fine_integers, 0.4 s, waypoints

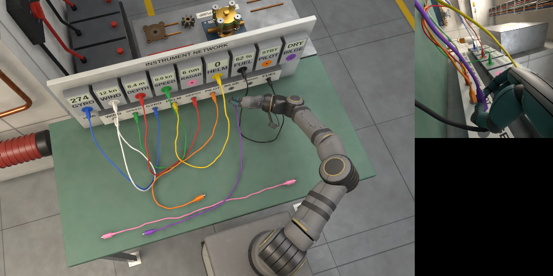R 594 -46 82, 62 50 -61, 1 77 64, 4, tips 15 26 91, 16 47 92, 6 38 52. Base. Camera 67 196 1181, 35 -10 -93, -29 -96 -1
59425,-4557,8181,3084,23555,8517,376,1450,2614,9121,1552,4728,9236,568,3771,5213,0,0,0

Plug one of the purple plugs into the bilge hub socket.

60078,-4935,7890,2838,23708,8665,0,1546,3228,8826,1649,4140,8919,568,3772,5325,-1,-4,0
